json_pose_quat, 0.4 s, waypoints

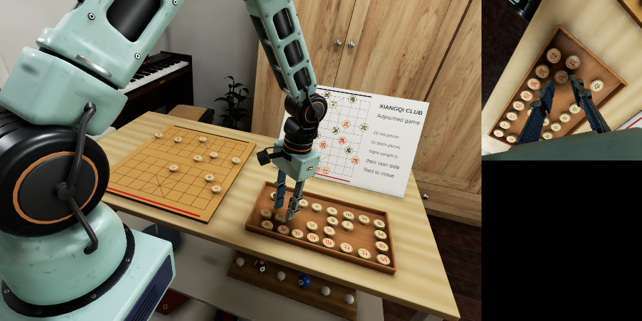R 422 -232 822, 0 0 -100, 62 79 0, 35. Base. Camera -115 -260 1306, 80 23 -55, 32 -95 6
{"arm": {"position": [0.422, -0.232, 0.822], "rotation": [0.001, -0.328, -0.945, 0.002], "gripper": 0.035}, "base": [0.000, 0.000, 0.000]}

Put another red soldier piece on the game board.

{"arm": {"position": [0.421, -0.231, 0.802], "gripper": 0.000}}
